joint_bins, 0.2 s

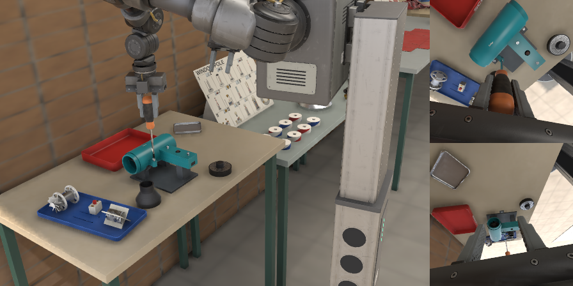R joints 89 63 -98 108 -59 20 48, 471 -311 259, -1 53 -85, -100 0 0, 54. L joints 109 7 -127 101 -53 12 -69, 508 94 243, 1 0 -100, -95 -33 -1, 29. Torso joints 885. Base. Camera -284 1199 791, 42 -80 -44, -90 -44 -4

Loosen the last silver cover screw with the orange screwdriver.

128 128 128 128 128 128 128 125 126 130 129 128 128 128 52 0 128 128 128 128
